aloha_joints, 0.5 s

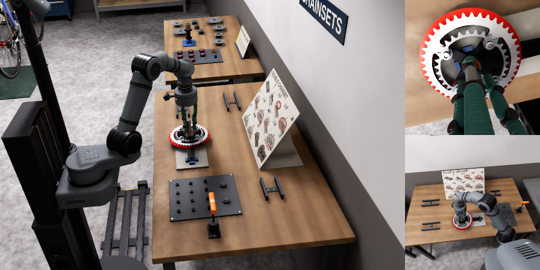R joints -15 -35 29 93 -18 67 2, 456 343 79, 0 1 -100, 50 -86 -1, 36. Torso joints 718. Base. Camera 455 -1169 1070, 3 82 -57, 100 -8 -5
[-0.269, -0.617, 0.508, 1.628, -0.315, 1.171, 0.036, 0.28, 0.718, 0.000, 0.000, 0.000]

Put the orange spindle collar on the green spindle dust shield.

[-0.318, -0.559, 0.366, 1.470, -0.451, 1.554, -0.108, 0.47, 0.718, 0.000, 0.000, 0.000]
